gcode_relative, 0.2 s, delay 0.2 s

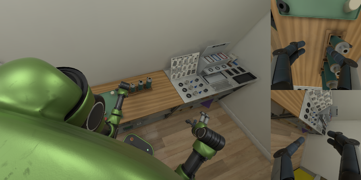R 459 -254 383, 89 -9 -45, 45 -4 89, 62, tips 0 -40 146, 12 39 147, -12 39 147. L 451 372 179, -1 -2 -100, 69 73 -2, 58, tips 0 38 145, 12 -37 146, -12 -37 146. Base. Head 31 58. Camera 91 36 1008, 46 27 -84, 51 -86 0

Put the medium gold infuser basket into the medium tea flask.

T1 G91 G1 X0.0 Y0.0 Z0.0 A0.0 B0.0 C0.0 S62.2
T2 G91 G1 X-50.5 Y22.4 Z-10.7 A-0.1 B0.2 C6.1 S57.9
